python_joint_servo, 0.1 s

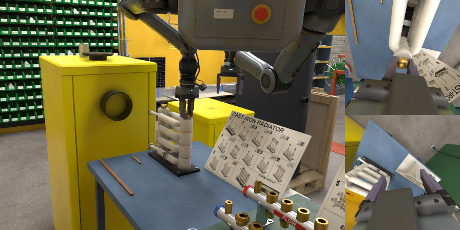R joints 30 -12 -28 79 11 -111 20, 535 7 347, 0 0 -100, 0 -100 0, 94. L joints 92 35 -128 119 -56 -15 -147, 344 185 270, 0 0 -100, 69 -72 0, 30. Torso joints 681. Base. Camera -940 15 608, 95 17 -26, 18 -98 3
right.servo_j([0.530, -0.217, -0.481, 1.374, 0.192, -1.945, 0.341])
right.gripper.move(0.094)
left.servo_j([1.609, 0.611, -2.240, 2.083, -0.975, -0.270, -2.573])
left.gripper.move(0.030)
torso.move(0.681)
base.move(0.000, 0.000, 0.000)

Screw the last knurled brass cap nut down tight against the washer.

left.servo_j([1.625, 0.598, -2.262, 2.085, -0.958, -0.264, -2.800])
left.gripper.move(0.042)
